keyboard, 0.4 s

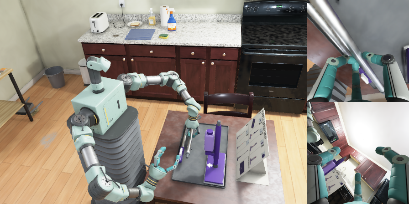R -12 1042 961, 54 -62 58, 36 -45 -82, 96, tips 0 -56 146, 48 28 146, -48 28 147. L 150 1333 1374, -11 99 -6, 96 9 -25, 13, tips 0 21 145, 5 -11 140, -5 -11 140. Base. Camera 2166, -5 59 80, 100 8 0

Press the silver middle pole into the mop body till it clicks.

L> d12 r98 s24 k13 q2 j2 z22
